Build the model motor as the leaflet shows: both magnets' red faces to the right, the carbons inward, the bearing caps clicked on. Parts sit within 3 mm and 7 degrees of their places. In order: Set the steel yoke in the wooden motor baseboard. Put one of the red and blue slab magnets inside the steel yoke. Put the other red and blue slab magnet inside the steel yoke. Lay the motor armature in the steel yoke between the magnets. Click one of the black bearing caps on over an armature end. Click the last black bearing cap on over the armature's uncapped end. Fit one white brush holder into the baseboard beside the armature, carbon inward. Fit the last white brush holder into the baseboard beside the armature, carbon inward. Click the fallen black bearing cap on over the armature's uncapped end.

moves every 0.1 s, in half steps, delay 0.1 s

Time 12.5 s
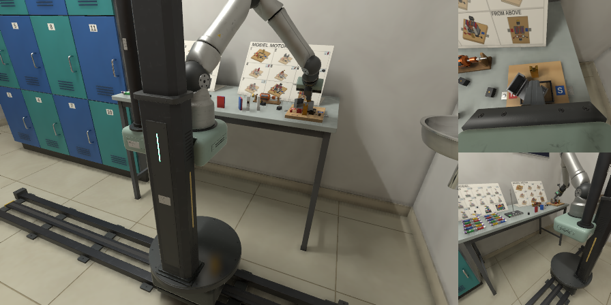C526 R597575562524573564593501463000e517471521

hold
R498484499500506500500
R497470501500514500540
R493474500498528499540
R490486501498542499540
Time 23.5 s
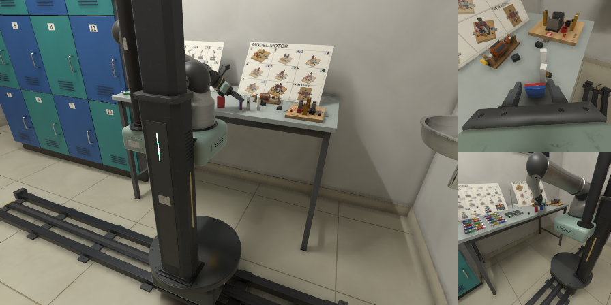C526 R516582572580558515518500402054e398507526

hold
R500500500500500500460
R500500500500500500460
R500500500500500500460
R500500500500500500490
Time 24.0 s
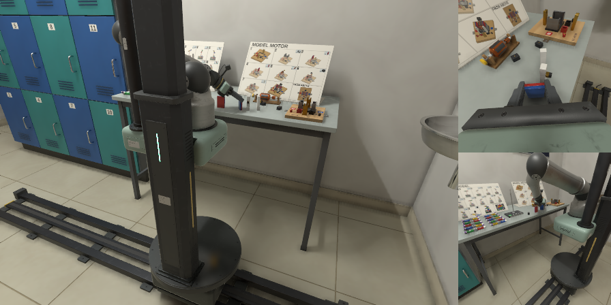C526 R517582572580558515518500402040e398507526

R500498500500500500490
R500492500500500500490
R500486500
R500476500
R500470500e494494487
R500470500
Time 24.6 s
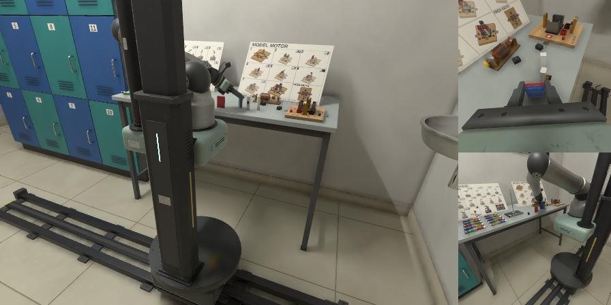C526 R517578572580558515518500402040e398505525

R500476500
R500486500
hold
hold
hold
R500478500
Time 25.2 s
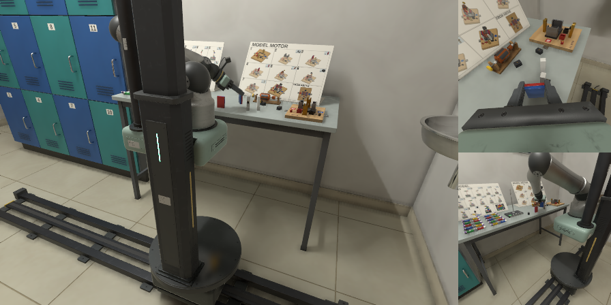C526 R517574572580558515518500402040e397503523

R500456500
R503442499
R511436497500502500500
R539438494500508500500e519482512
R571448492499516497500
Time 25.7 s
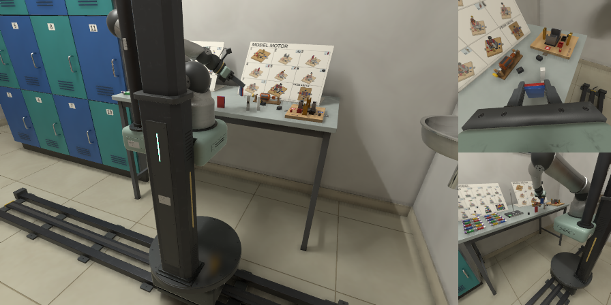C526 R518562572580559514517500402040e398498519

R591472490499520497500
R598492485500520500500
R601504485500520500500
R600508486501522498500e576518579
R599512488501522498500e578526576
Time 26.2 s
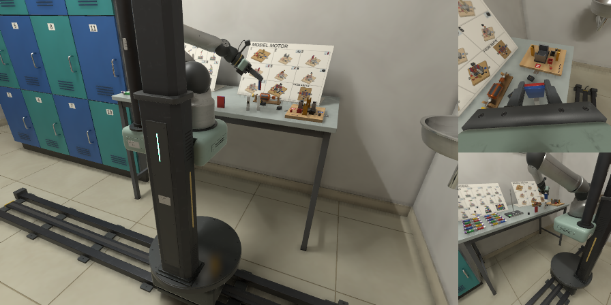C526 R542555568581558500500500400040e413496537

R599512488500520500500e584526570
R600510486500520500500e588526563
R597510487500520500500e591530558
R597512487500520500500e592534552
R596514486500520500500e592538545
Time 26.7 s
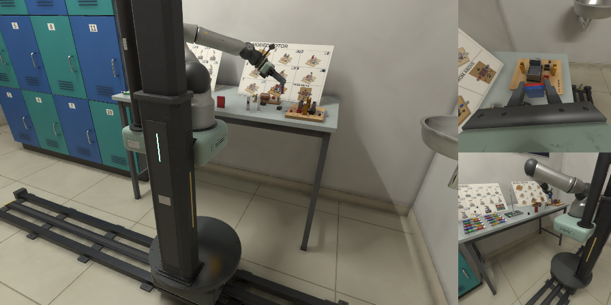C526 R570559565579558483479500402040e437504556

R586516487500518500500
R569518491501514498500
R543522496501510498500
R520522498
R507512500
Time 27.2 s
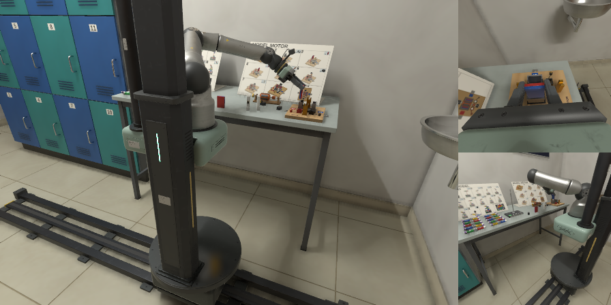C526 R591564562576558471464500407040e458513564

R503504499
hold
hold
hold
R498502499
R498506499500502500500
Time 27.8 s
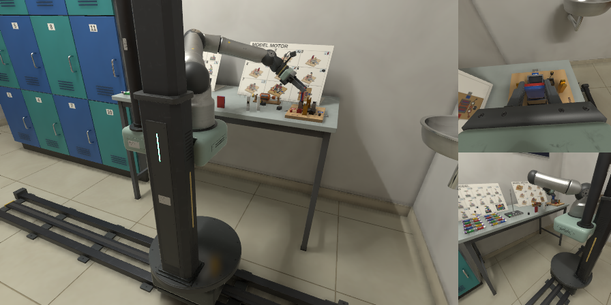C526 R592566562576558470464500407040e459514565

R499508502
R500510500
R500510500
R500510500
R500510500
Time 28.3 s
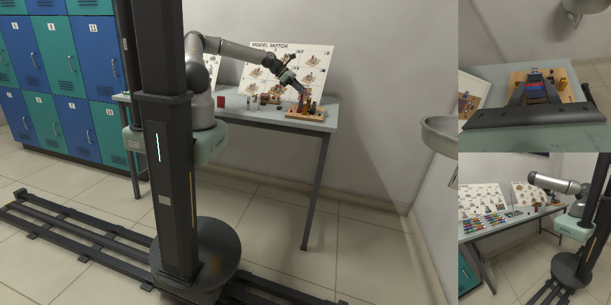C526 R591568562576558470463500407040e460516565

R500510500
R500510500
R500512500
R500512500
R500510500
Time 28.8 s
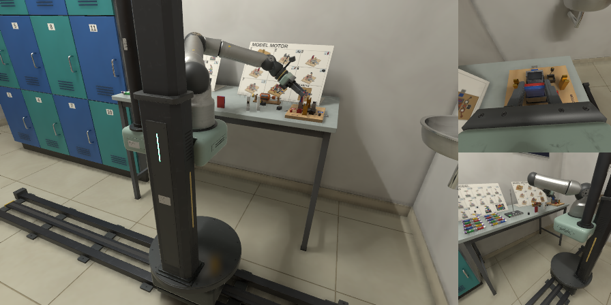C526 R592572562576558470463500407040e460517566

R498510499
R498510499e496512502
R500510500
R500510500
R500512500
